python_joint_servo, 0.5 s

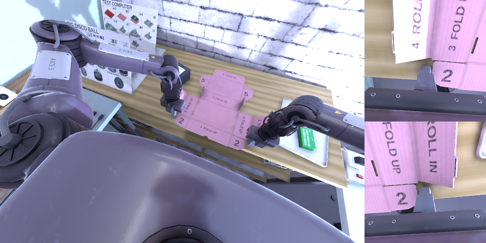R joints 92 49 -112 112 -70 -7 152, 413 -204 22, -1 0 -100, 0 -100 0, 0. L joints 92 51 -112 113 -70 -7 151, 411 211 23, 0 0 -100, 1 -100 0, 0. Torso joints 756. Base. Head 24 62. Camera 116 26 597, 42 19 -89, 41 -91 0
right.servo_j([1.603, 0.854, -1.959, 1.953, -1.226, -0.114, 2.645])
right.gripper.move(0.000)
left.servo_j([1.602, 0.883, -1.958, 1.966, -1.225, -0.122, 2.634])
left.gripper.move(0.000)
torso.move(0.756)
base.move(0.000, 0.000, 0.000)
head.move(0.423, 1.090)

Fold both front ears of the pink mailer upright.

right.servo_j([1.575, 0.840, -1.964, 1.940, -1.198, -0.142, 2.643])
left.servo_j([1.575, 0.863, -1.962, 1.944, -1.204, -0.139, 2.632])
